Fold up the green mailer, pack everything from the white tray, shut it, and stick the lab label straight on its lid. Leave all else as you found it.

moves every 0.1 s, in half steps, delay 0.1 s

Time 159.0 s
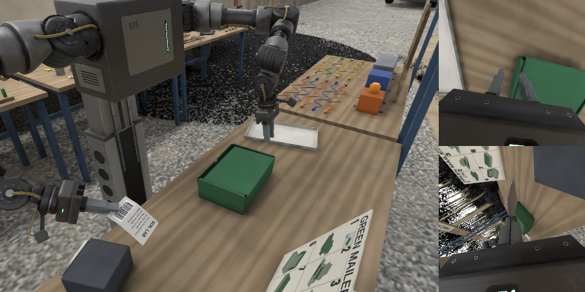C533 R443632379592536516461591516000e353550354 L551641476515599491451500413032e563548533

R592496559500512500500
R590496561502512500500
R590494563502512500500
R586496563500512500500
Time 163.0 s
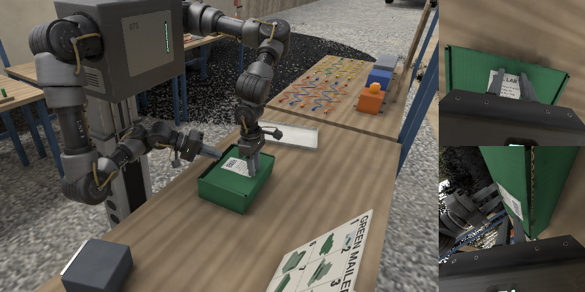C533 R505645456593537501463590522009e410637405 L534653442515599491451500413032e548555495

R472500439506500510500
R476500435506500512500
R482506441506500512500
R486512450504500510500e497460428
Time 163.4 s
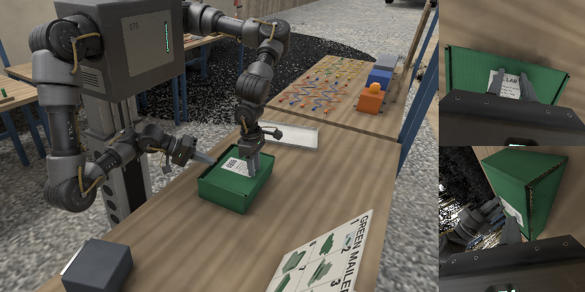C533 R499646445590543502458587526000e405633394 L534653442515599492451500413032e548555495

R497518470e504470448
R504520488
R508522500
R508518502
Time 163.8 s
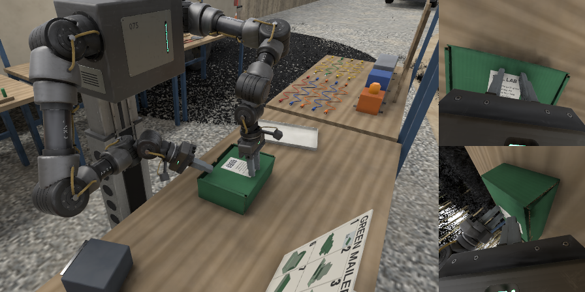C533 R498649440589546503455585527000e404628385 L534653442515599492451500413032e548555495

R506512500
hold
hold
hold
L490502506
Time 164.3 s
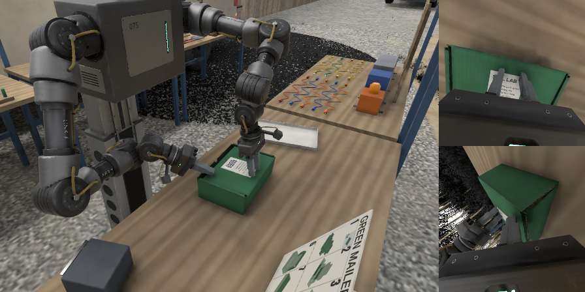C533 R499651440589546503455585527000e405627384 L534653442515599492451500413032e548555495

L478504513
L467504519
L461504521
L459504524
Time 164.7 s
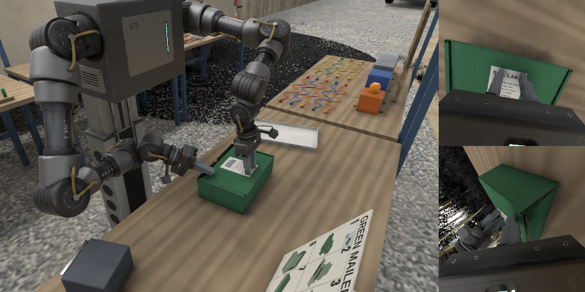C533 R499651440589546503455585527000e405627384 L530653444515598491451500413032e548555495

L461504523
L461504521
L461504521
L461504521
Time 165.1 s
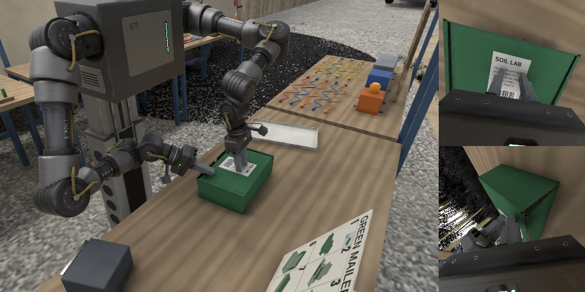C533 R499651440589546503455585527000e405627384 L523653449515598491451500413032e548556495

L463504521
L461504521e492504488
L465504521e491490484
L477504515e491490486
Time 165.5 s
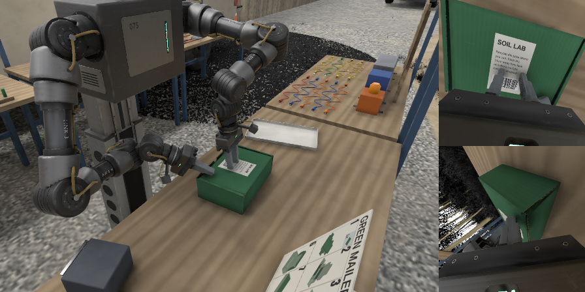C533 R499651440589546503455585527000e405627384 L516653453515599491451500413032e547557493

hold
hold
hold
R500478500 L498484500
R498456496500500500514 L500460502
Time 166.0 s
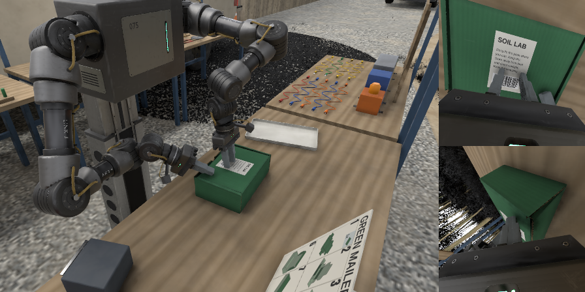C533 R499651440589546503455585527000e405627384 L514653454515598491451500413032e546556492

R487438480502500500509 L508436508e506428502
R476438459500500500523 L517430523500500500506e513412518
R463446431 L534436547e524422541
R453456416500500500530 L549450570500500500508
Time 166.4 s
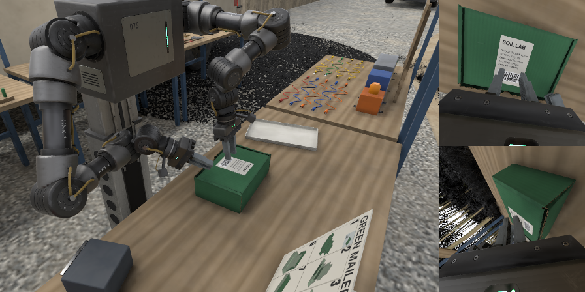C533 R497641436588547503454585528008e403626382 L515643456515599491451499413035e547545493

R448464406e446390384 L559460586
R451464410500500500524e444378392 L559466588500500500505
R463474431e451402424 L545474568
R474482457e449440462 L530482545
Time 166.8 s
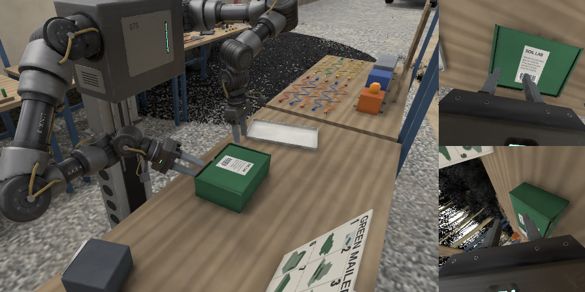C533 R488633419588547503454585527052e393608362 L525635471515598491451499413048e556536509

R483490471e436472492 L519488529
R485488473502500498500e416486511 L519488525
R485490473e407494523 L519490525
R485488475e409502535 L517490527
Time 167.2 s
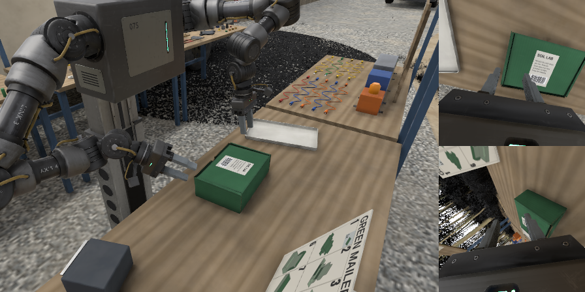C533 R484630411589546503455585528052e381600359 L530632478515598491451499413048e559533519

R487488474500498500508e414512545 L521488533500500500505
R485488473e418520555 L528484543
R483492467498500500500e437504538 L534480549
R483492467e460482511 L536478555500500500508
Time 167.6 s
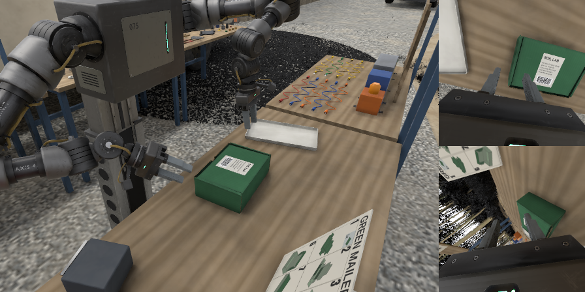C533 R481628407589546504455585528058e364602367 L534629484515598491451499413052e561531528

R491494478 L544474566
R498496490 L551472574
L549474570
L536480555
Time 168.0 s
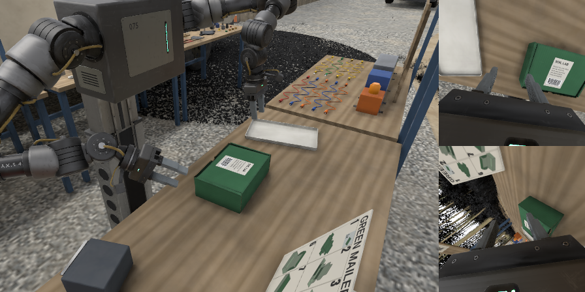C533 R478627402589546504455585528060e359599368 L543624496515598491451499413060e562528548

L519488531
hold
L502498500
hold
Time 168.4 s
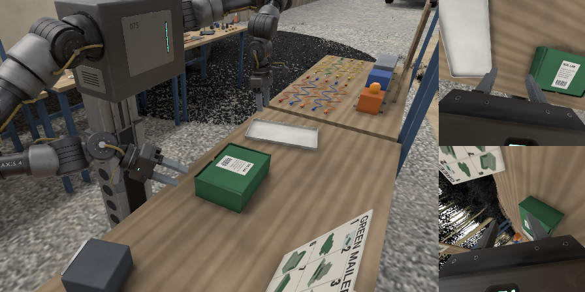C533 R478627402589546503455585527060e359599368 L547621504515598491451499413060e561527559

hold
hold
hold
L500500500
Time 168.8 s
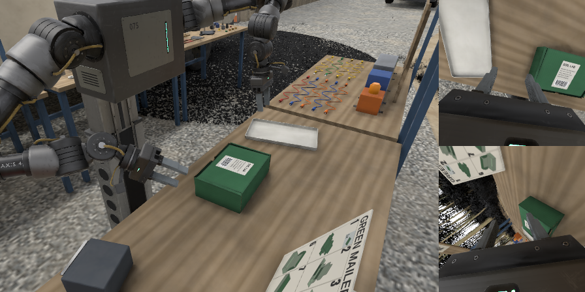C533 R478627402589546503455585527060e359599368 L548621504515598491451499413060e561527559

hold
hold
hold
L485508485
